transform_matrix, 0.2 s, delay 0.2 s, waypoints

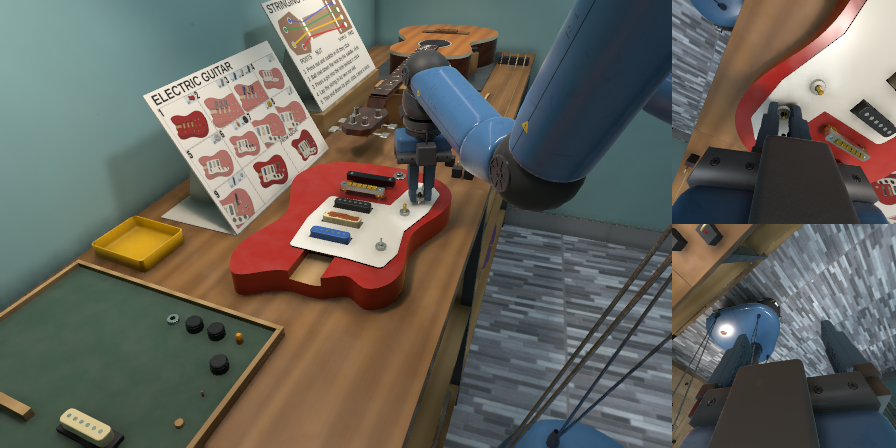R 357 -382 118, 0 0 -100, -5 -100 0, 94. L 471 -22 71, 0 0 -100, 69 72 0, 17. Base. Camera 8 630 529, 61 -57 -55, -70 -71 -4
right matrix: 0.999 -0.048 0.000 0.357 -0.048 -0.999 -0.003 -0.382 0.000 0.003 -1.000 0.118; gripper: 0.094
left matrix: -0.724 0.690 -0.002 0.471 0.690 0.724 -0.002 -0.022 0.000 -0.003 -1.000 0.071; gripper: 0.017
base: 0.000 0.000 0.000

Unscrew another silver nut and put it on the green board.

left gripper: 0.000
base: 0.000 0.001 0.000
